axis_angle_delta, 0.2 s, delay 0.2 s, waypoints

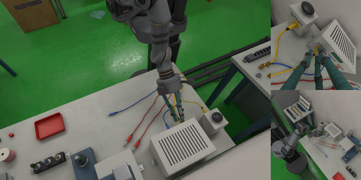R 151 592 80, -1 72 -69, -2 69 72, 25. Base. Camera 425 791 815, -18 -49 -86, -92 40 -4

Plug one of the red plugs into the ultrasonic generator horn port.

position: 0.5 -1.4 2.2; rotation: -0.01 0.04 -1.00 0.7
base: 0.0 0.0 0.0
